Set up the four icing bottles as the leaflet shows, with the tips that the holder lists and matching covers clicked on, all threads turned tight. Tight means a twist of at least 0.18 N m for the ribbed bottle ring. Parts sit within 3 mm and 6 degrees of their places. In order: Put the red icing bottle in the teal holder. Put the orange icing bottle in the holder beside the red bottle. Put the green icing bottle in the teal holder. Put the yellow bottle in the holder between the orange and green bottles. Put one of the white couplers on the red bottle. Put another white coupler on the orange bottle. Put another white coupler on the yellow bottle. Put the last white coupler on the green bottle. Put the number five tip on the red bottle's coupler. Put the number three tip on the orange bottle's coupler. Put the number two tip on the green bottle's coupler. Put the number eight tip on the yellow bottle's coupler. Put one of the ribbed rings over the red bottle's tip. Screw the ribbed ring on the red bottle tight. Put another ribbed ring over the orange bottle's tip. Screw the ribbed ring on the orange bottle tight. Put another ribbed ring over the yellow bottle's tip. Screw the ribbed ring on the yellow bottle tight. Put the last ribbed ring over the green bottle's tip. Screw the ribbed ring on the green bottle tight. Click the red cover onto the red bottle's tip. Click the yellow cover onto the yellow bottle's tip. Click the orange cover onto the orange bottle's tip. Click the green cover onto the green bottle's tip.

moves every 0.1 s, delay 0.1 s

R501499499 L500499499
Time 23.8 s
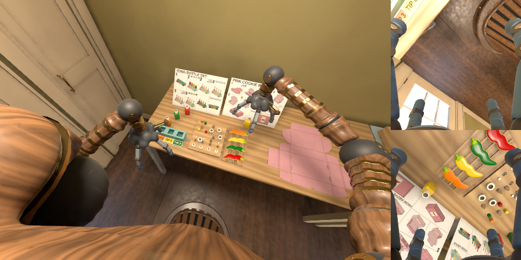C556 R587672387500600500404500528195t500390679i609500679m500609679r391500679e638611296 L445670333500600499596500472195t500610679i610500679m500390679r390500679e364638280

Rt500506500i494500500m500494500r506500500
Rt500512500i489500500m500489500r511500500
R500499498i489500500m500489500r511500500 L501500498
Rt500509500i489500500m500489500r511500500
Rt500506500i489500500m500489500r511500500
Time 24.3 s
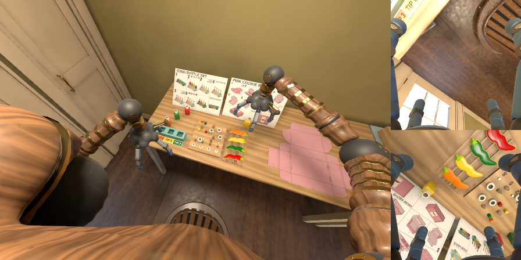C556 R587671386500600500404500528176t500402679i598500679m500598679r402500679e638611296 L445670333500600499596500472195t500610679i610500679m500390679r390500679e364638279

Rt500505500i489500500m500489500r511500500
Rt500505500i489500500m500489500r511500500
Rt500507500i489500500m500489500r511500500
Rt500508500i489500500m500489500r511500500
R501499498t500508500i489500500m500489500r511500500
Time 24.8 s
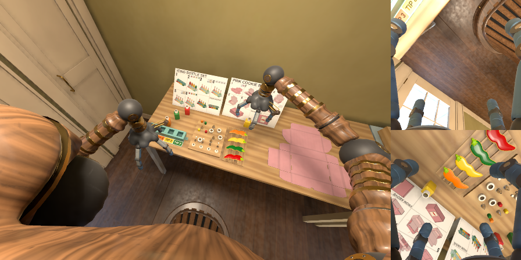C556 R587671386500600500404500528150t500412679i582500679m500582679r418500679e638611296 L445670333500600499596500472195t500610679i610500679m500390679r390500679e364638279

R501499497t500508500i489500500m500489500r511500500
Rt500509500i489500500m500489500r511500500
Rt500509500i488500500m500488500r512500500
Rt500509500i488500500m500488500r512500500
Rt500509500i488500500m500488500r512500500
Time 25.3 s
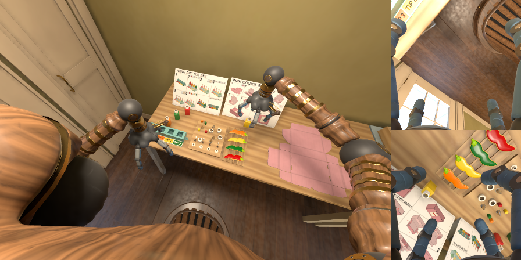C556 R588671386500600500404500528121t500425679i565500679m500565679r435500679e638611295 L445670333500600499596500472195t500610679i610500679m500390679r390500679e364638279

Rt500511500i487500500m500487500r513500500 B501501504
Rt500512500i487500500m500487500r513500500 B505502515
Rt500512500i487500500m500487500r513500500 B511504530
Rt500513500i487500500m500487500r513500500 L499500501 B516507544
Rt500513500i487500500m500487500r513500500 B519509554
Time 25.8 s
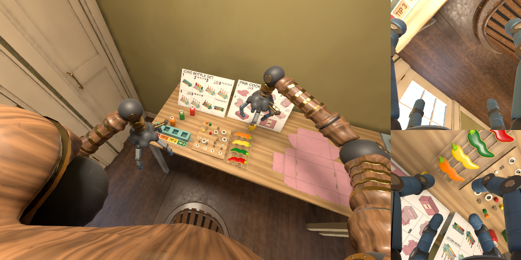C556 R587671387500600500404500528085t500442679i547500679m500547679r453500679e639612293 L445670334500600500596500472195t500610679i610500679m500390679r390500679e365638283

Rt500513499i487500499m500487499r513500499 B522511562
Rt500513499i487500499m500487499r513500499 B524512568
Rt500513500i494500500m500494500r506500500 B524512570
Rt500512500i495500500m500495500r505500500 B523511568
Rt500511500 B521510564
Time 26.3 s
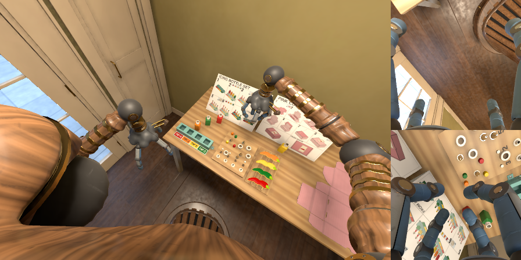C556 R587672386500600500404500528049t500462679i531500679m500531679r469500679e640611290 L445670333500600499596500472195t500610679i610500679m500390679r390500679e366638281

Rt500507497i485500494m500485494r515500494 B518509556
Rt500502500i499500500m500499500r501500500 B515508545
Rt500504498i494500497m500494497r506500497 B511505532
Rt500513495i485500492m500485492r515500492 B506503518
Rt500499501i503500501m500503501r497500501
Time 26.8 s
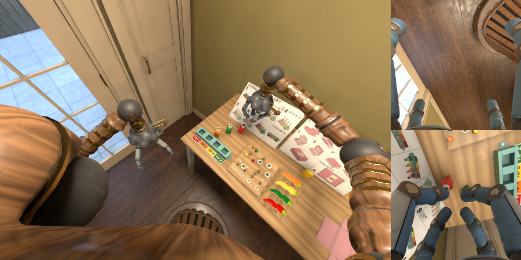C556 R588671385500600499404501528032t500472677i524500677m500524677r476500677e640611293 L445670332500600499596499472195t500610679i610500679m500390679r390500679e365638279

Rt500503499i495500498m500495498r505500498
Rt500493504i513500506m500513506r487500506
hold
hold
hold
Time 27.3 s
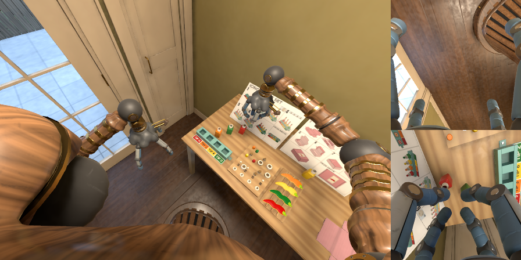C556 R587671386500600500404500528034t500472678i526500678m500526678r474500678e638611296 L445670333500600499596500472195t500610679i610500679m500390679r390500679e364638280

hold
hold
hold
R501503500500501500500
R501509503500504500500
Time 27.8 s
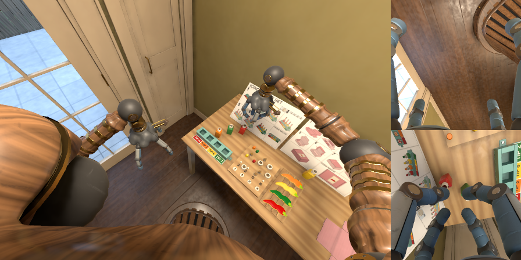C556 R588672386500600500404500528037t500471679i528500679m500528679r472500679e638611295 L445670333500600499596500472195t500610679i610500679m500390679r390500679e364638280

R502517507500513500500
R503525511500524500500
R503534514501536500500
R504541517501545500500e478521506
R505544518501548500500e475520508
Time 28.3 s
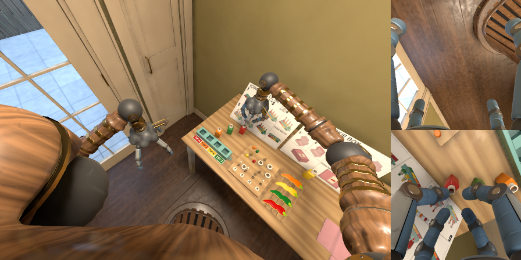C556 R589686393500600499426500568037t500471679i528500679m500528679r472500679e632618297 L445670333500600499596500472195t500610679i610500679m500390679r390500679e364638280

R505542517501546499500e474519508
R503538512501533499500e478514507
R503530508501518499500
R502520504502508500500
R501511501502502500500
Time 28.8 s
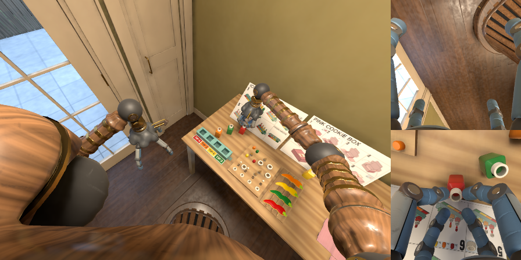C556 R591706400500600499479501598037t500471679i528500679m500528679r472500679e620627300 L445670333500600499596500472195t500610679i610500679m500390679r390500679e364638279

R501504499
hold
hold
R500502499
R501506499
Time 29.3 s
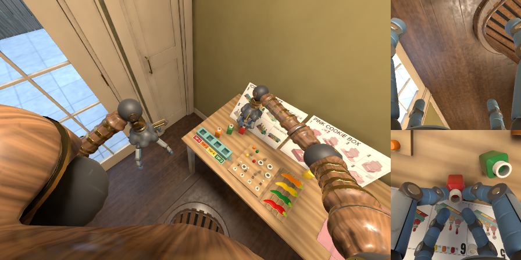C556 R591709401500600500480500598037t500471679i528500679m500528679r472500679e619628300 L445670333500600499596500472195t500610679i610500679m500390679r390500679e364638280

R501510498
R501512498
R501510499
R501506499
hold
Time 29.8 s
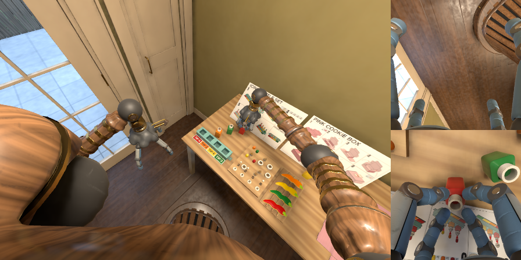C556 R591714401500600500480500598037t500471679i528500679m500528679r472500679e617630300 L445670333500600499596500472195t500610679i610500679m500390679r390500679e364638280

hold
hold
Rt500505500i496500500m500496500r504500500
R501499498
Rt500505500i495500500m500495500r505500500
R501499498500501500500t500505500i495500500m500495500r505500500
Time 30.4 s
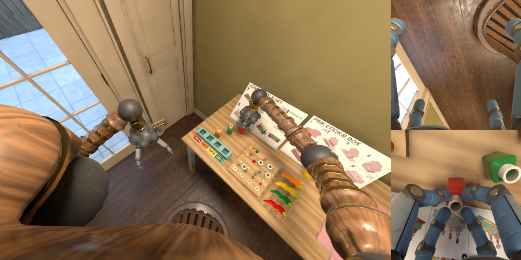C556 R591715401500600500480500598030t500476679i525500679m500525679r474500679e617630300 L445670333500600499596500472195t500610679i610500679m500390679r390500679e364638280

Rt500505500i495500500m500495500r505500500
Rt500505500i495500500m500495500r505500500
Rt500501500i495500500m500495500r505500500
R501500499t500499500i500500499m500499500r505500500
Rt500505498i495500497m500495497r505500497
R500499499t500511494i486500492m500487492r512500492
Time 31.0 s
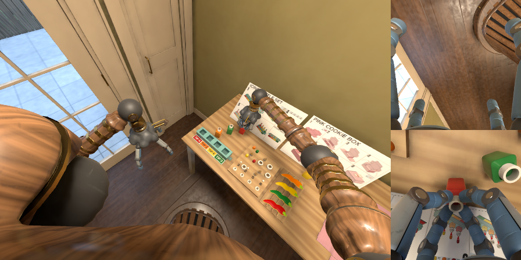C556 R591715401500600500481500598022t500479679i521500679m500520680r481500680e617630300 L445670333500600499596500472195t500610679i610500679m500390679r390500679e364638280

R500495499t500515492i479500489m500481489r518500489
R500489499500499500500t500511494i484500492m500484492r514500492
R499480498
R496471498
R489463498500501500500t500512494i482499490m501483490r516500491e505488505
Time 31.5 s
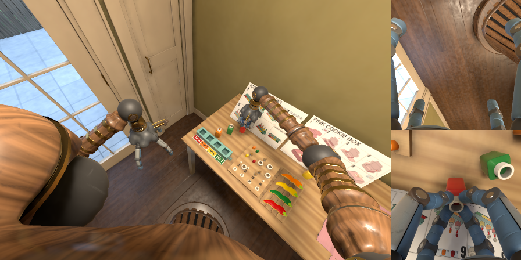C556 R591709400500600500480500598018t500481679i520500679m500519679r481500678e619629300 L445670333500600499596500472195t500610679i610500679m500390679r390500679e364638279

R482458497500502500500t500514493i480499489m501481489r518500490e504486508
R477457497500503500500t500515492i478499487m501478487r520500488e500487509
R474457497500503501500e497488511
R473458496499504501500e495487513
R474459497499504500500
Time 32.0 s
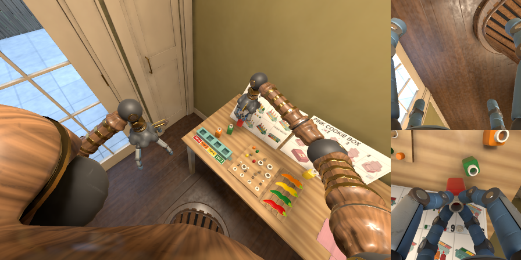C556 R579686399500600501485499599018t500482679i520500678m500519679r481500678e621623302 L445670333500600499596500472195t500610679i610500679m500390679r390500679e364638279

R476466497500503500500
R475476496500502501500
R471489496499503501500
R466501496499503500500
R460512496500503500500e478505510
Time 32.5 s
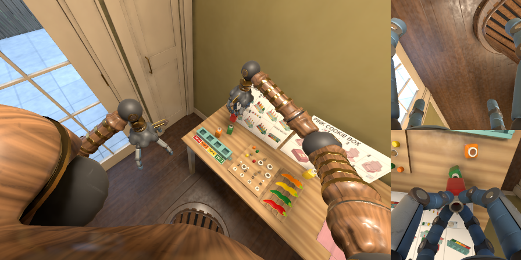C556 R563673398500600500491500600018t500482679i520500678m500519679r481500678e616620308 L445670333500600499596500472195t500610679i610500679m500390679r390500679e364638280

R456519495500504500500e476508508
R456522494500504500500e473510507
R456523494501504500500e472510506
R457522495501504500500e471509506
R457522494500503501500e470508507
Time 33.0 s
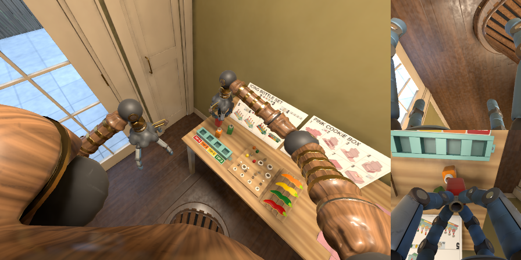C556 R539685396501600500498500600018t500482679i520500678m500519679r481500678e603624312 L445670333500600499596500472195t500610679i610500679m500390679r390500679e365638279

R458522495501503501500e470507507
R460521495e471506505
R469522496501501500500e475505503
R480521497e482505502
R491515498
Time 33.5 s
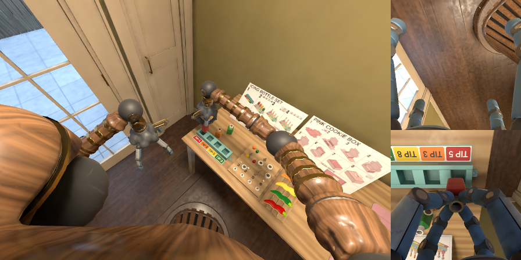C556 R518698394501600500503500600018t500482679i520500678m500519679r481500678e588628315 L445670333500600499596500472195t500610679i610500679m500390679r390500679e365638280

R498509498500500501500
R500504498
hold
hold
R501498499
hold
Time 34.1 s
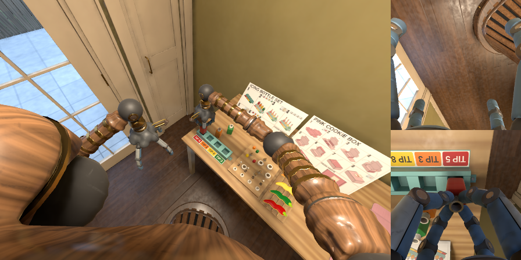C556 R516702394500600500503500600018t500482679i520500678m500519679r481500678e585630314 L445670333500600499596500472195t500610679i610500679m500390679r390500679e365638280

hold
R501500498
R502502498
R502504499
R502504499
R501504498
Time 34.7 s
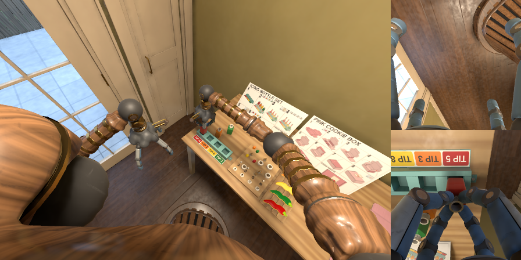C556 R517703394500600500503500600018t500482679i520500678m500519679r481500678e585630314 L445670333500600499596500472195t500610679i610500679m500390679r390500679e365638280

R501504498
R501504499
R501505499
R501505499
R501504499
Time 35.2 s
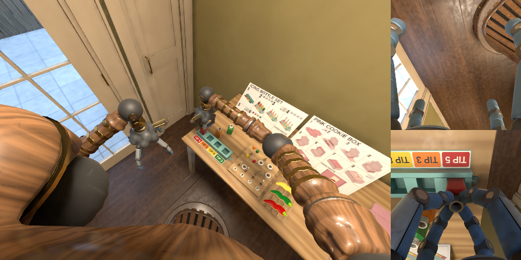C556 R517706394500600500503500600018t500481679i520500678m500519679r482500678e584631313 L445670333500600499596500472195t500610679i610500679m500390679r390500679e365638280

R501504499
R501504499
R501504499
R501504499
R501504498
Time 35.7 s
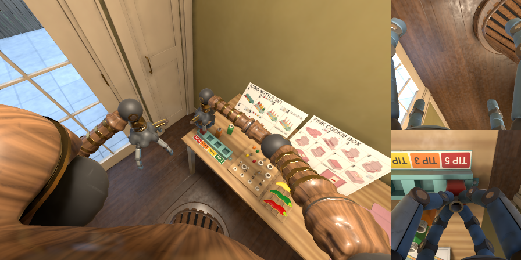C556 R517709394500600500503500600018t500481679i520500678m500519679r482500678e583632313 L445670333500600499596500472195t500610679i610500679m500390679r390500679e365638280

R501505498
R501505499
R501504499
R502504499
R502505498
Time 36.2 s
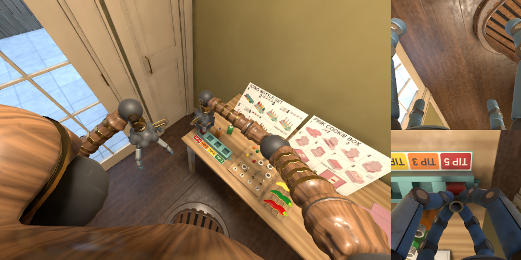C556 R517712394500600500503500600018t500481679i520500678m500519678r482500678e583633313 L445670333500600499596500472195t500610679i610500679m500390679r390500679e365638280

R501499499
hold
Rt501516491i479499488r519500489
hold
hold
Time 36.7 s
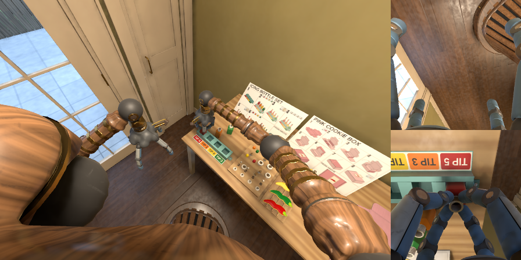C556 R517712394500600500503500600018t500481679i520500678m500519678r482500678e582633313 L445670333500600499596500472195t500610679i610500679m500390679r390500679e365638280

hold
Rt500511494i485500492m501485492r514500493
R501499499501501500500t500503498i495500498m500495498r504500498
Rt500499500i501500500m500501500r499500500
Rt500499500i501500500m500501500r499500500
Rt500498500i502500500m500502500r498500500
Ri502500499m500502499r498500499
R501495498t500493499i506500499m500506499r494500499
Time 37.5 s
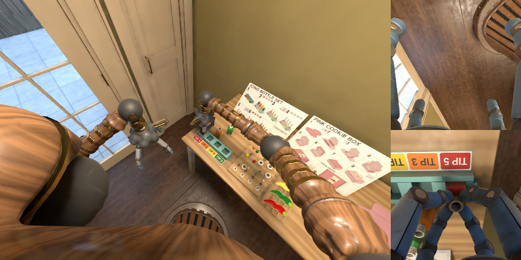C556 R517712394500600500504500600022t500479679i522500679m500521679r480500679e583633312 L445670333500600499596500472195t500610679i610500679m500390679r390500679e365638280

R502489498t500491499i508500500m500507500r493500500
R505482499t500493500i505500501
R511479498500499500500t500498500r496500501
R523483497499496500500
R534489498499493500500t500501500m500501500
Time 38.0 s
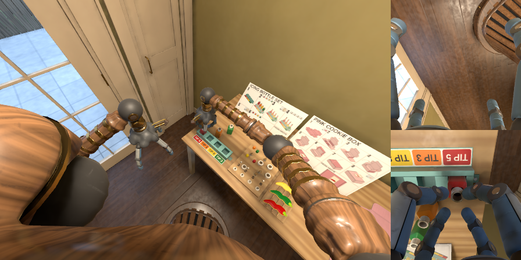C556 R519706394500600501503499600038t500470679i529500679m500528679r473500678e586633312 L445670333500600499596500472195t500610679i610500679m500390679r390500679e365638280

R543495498500489500500e529497493
R546501497500487500500e531497491
R541506497500490500500
R530509497500493500500
R517509498
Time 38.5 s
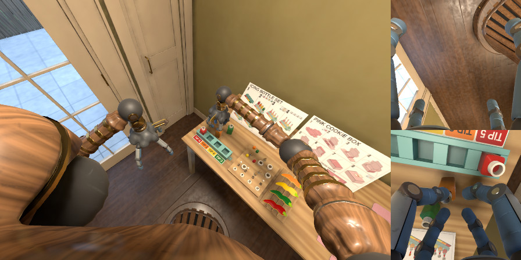C556 R541704393500600501484499599038t500471679i528500679m500529679r472500678e601633307 L445670333500600499596500472195t500610679i610500679m500390679r390500679e364638280

R506508499
R502505499
hold
R501500498
hold
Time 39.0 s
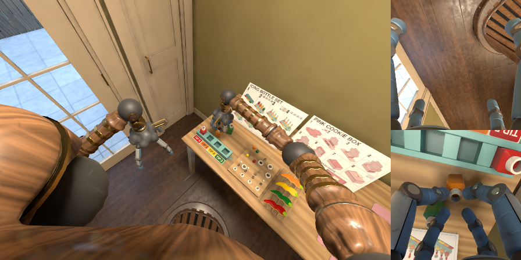C556 R545708393500600501481499598038t500471679i528500679m500529679r472500678e603634305 L445670333500600499596500472195t500610679i610500679m500390679r390500679e365638280

hold
hold
R500501499
R500504498
R500509498
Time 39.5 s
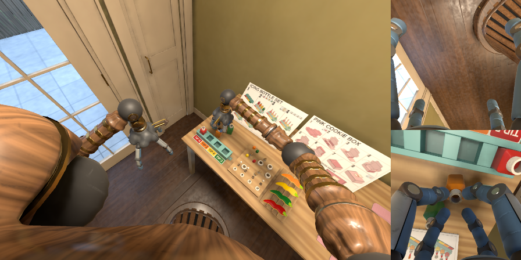C556 R545709393500600501481499598038t500471679i528500679m500529679r472500678e603634305 L445670333500600499596500472195t500610679i610500679m500390679r390500679e365638280

R501511498499500500500
R501509498
R500505499
R500503499
hold
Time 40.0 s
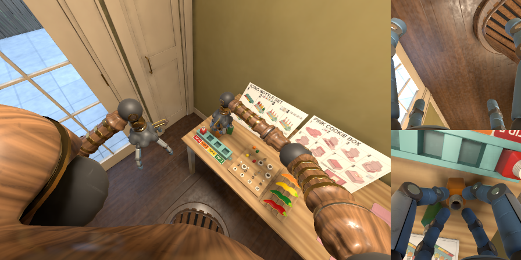C556 R545714393500600499481501598038t500471679i528500679m500529679r472500678e601635305 L445670333500600499596500472195t500610679i610500679m500390679r390500679e365638280

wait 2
Rt500505500i494500500m500495500r504500500
hold
Rt500505500m500495500r504500500
Rt500505500i494500499m500495500r505500500
Rt500505500i494500499m500495500
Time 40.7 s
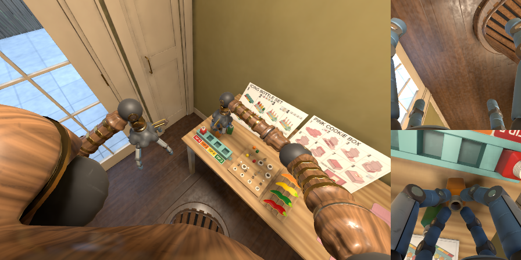C556 R545714393500600500481500598029t500476679i523500679m500524679r475500679e601636305 L445670333500600499596500472195t500610679i610500679m500390679r390500679e365638280

R501499499500501500500t500505500i494500500m500495500r505500500
Rt500505500i500501500m500494500r505500500
Rt500501499i499500499m500499499r501500499
R500499498t500506496i490500494m500491494r508500495
R500499498t500511494i483500491m500484491r514500492
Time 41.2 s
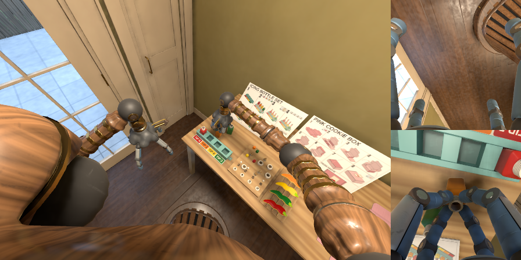C556 R545714393500600499482501598021t500480680i520500679m500521680r479500679e601635305 L445670333500600499596500472195t500610679i610500679m500390679r390500679e365638280

R501495499t500511494i483500491m500484491r515500492
R501489499501499500500
R500480499e504491505
R499472497500501500500i485499492
R494471493500505500500t500512493i483499490m501482490r516500491
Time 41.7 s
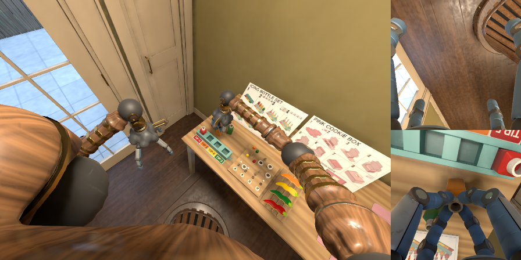C556 R545708393500600500482500598018t500481678i518500678m500519678r480500678e603634305 L445670333500600499596500472195t500610679i610500679m500390679r390500679e365638280

R486475488500509500500t500513493i481499489m501480489r518500490
R477481482500511500500t500514492i479499488m501478488r520500489
R471489477500512500500
R473497478500508500500e490508499
R479503483500504500500e491505500
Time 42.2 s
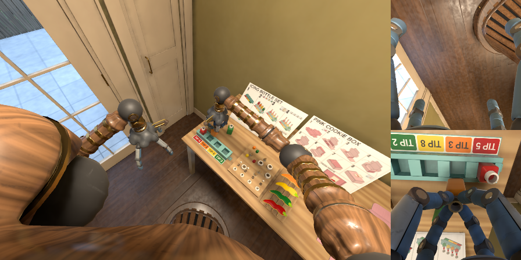C556 R534698384500600501500499600018t500481678i518500678m500519679r481500678e601636304 L445670333500600499596500472195t500610679i610500679m500390679r390500679e365638280

R488507490
R496508495
R500504498
hold
R501499498
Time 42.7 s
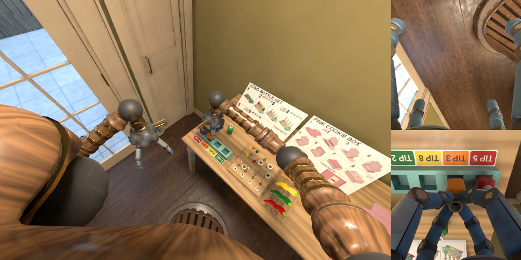C556 R529701381500600501502499600018t500481678i518500678m500519679r481500678e599639303 L445670333500600499596500472195t500610679i610500679m500390679r390500679e365638280

hold
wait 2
R500500499
R499502498
R500503498
R500504498
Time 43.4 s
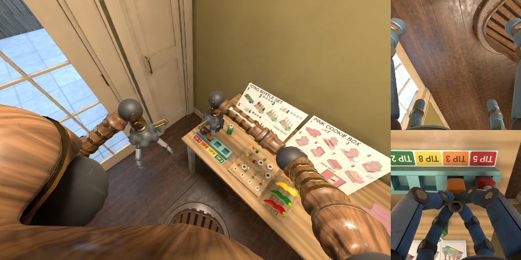C556 R529702380500600501502499600018t500481678i518500678m500519679r481500678e599639303 L445670333500600499596500472195t500610679i610500679m500390679r390500679e365638280

R501504499
R501504499
R501504499
R500504499
R500504499
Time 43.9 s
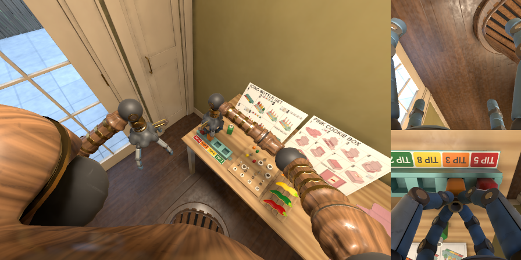C556 R529705380500600501502499600018t500481678i518500678m500519679r481500678e598640302 L445670333500600499596500472195t500610679i610500679m500390679r390500679e365638280

R501504498
R501504498
R501505499
R501505499
R500504498
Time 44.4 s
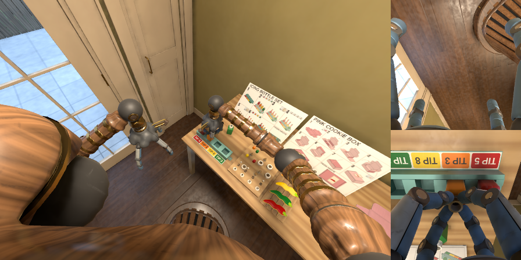C556 R529708380500600501502499600018t500481678i518500678m500519679r481500678e597641301 L445670333500600499596500472195t500610679i610500679m500390679r390500679e365638280

R500504498
R501504499
R501504499
R500504498i479500488m500478487
R500505498
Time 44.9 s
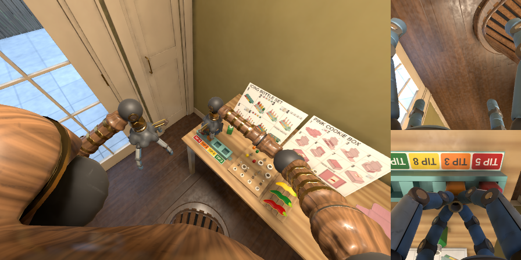C556 R529711381500600501502499600018t500481678i518500678m500519679r481500678e597642301 L445670333500600499596500472195t500610679i610500679m500390679r390500679e365638280

R501505499
R501499499
hold
hold
hold
